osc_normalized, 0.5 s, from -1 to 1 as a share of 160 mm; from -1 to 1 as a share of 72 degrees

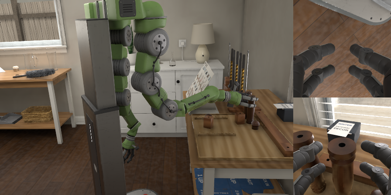R 679 -184 905, 95 -17 -26, -18 -98 0, 54, tips 19 -35 147, 18 35 147, -18 35 146, -18 -35 146. L 75 288 459, -36 -2 -93, -88 -33 34, 20, tips 18 18 146, 18 -18 146, -18 -18 146, -18 18 146. Base. Camera -398 -1186 1402, 39 87 -31, 90 -42 -5

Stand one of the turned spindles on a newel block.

[0.000, 0.000, 0.000, 0.000, 0.000, 0.000, 0.79, 0.000, 0.150, -0.031, 0.000, -0.180, -0.043, 0.000, -0.179, -0.039, 0.000, 0.179, -0.039, 0.000, 0.000, 0.000, 0.000, 0.000, 0.000, 0.68, 0.000, 0.000, 0.000, 0.000, 0.000, 0.000, 0.000, 0.000, 0.000, 0.000, 0.000, 0.000, 0.000, 0.000, 0.000]
